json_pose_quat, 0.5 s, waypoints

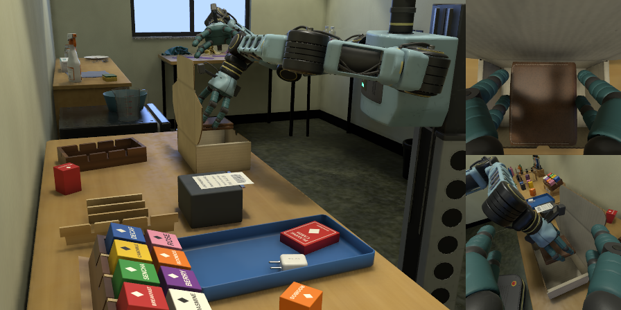R 545 -141 1111, -3 95 -31, 99 -2 -14, 112, tips 19 -66 131, 19 66 131, -19 66 131, -19 -66 131. L 578 4 929, 49 16 -86, 31 -95 0, 82, tips 19 49 131, 19 -49 131, -19 -51 131, -19 50 131. Base. Camera 518 1327 1234, -1 -95 -30, -100 1 1
{"right": {"position": [0.545, -0.141, 1.111], "rotation": [0.449, -0.604, -0.538, -0.379], "gripper": 0.112, "thumb": [0.019, -0.066, 0.131], "index": [0.019, 0.066, 0.131], "middle": [-0.019, 0.066, 0.131], "ring": [-0.019, -0.066, 0.131]}, "left": {"position": [0.578, 0.004, 0.929], "rotation": [0.040, -0.952, -0.150, -0.262], "gripper": 0.082, "thumb": [0.019, 0.049, 0.131], "index": [0.019, -0.049, 0.131], "middle": [-0.019, -0.051, 0.131], "ring": [-0.019, 0.050, 0.131]}, "base": [0.000, 0.000, 0.000]}

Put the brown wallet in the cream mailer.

{"left": {"position": [0.578, 0.004, 0.840], "index": [0.019, -0.050, 0.131], "middle": [-0.019, -0.033, 0.132], "ring": [-0.019, 0.033, 0.132]}}
